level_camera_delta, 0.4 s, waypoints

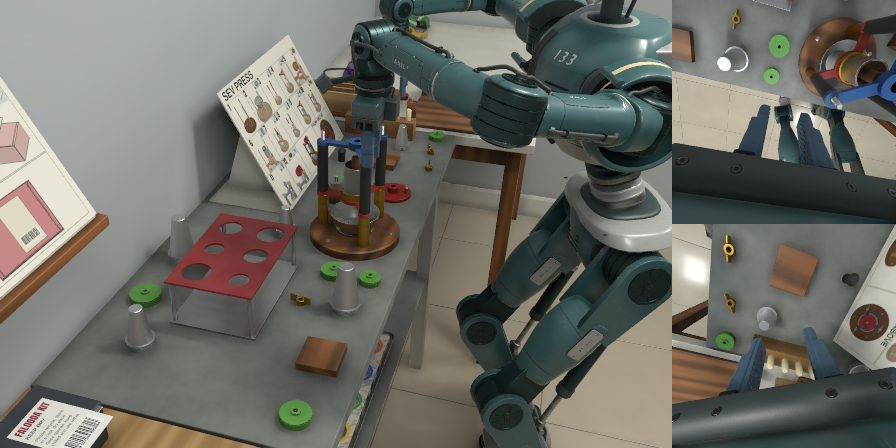R 142 665 1691, 0 100 0, -97 0 -23, 44. L 66 575 1159, 0 100 0, 28 0 96, 32. Base. Camera 828, 0 53 85, 100 -1 0

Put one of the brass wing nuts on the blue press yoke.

R509506499500516500512 L493512494500500499500 B500499500
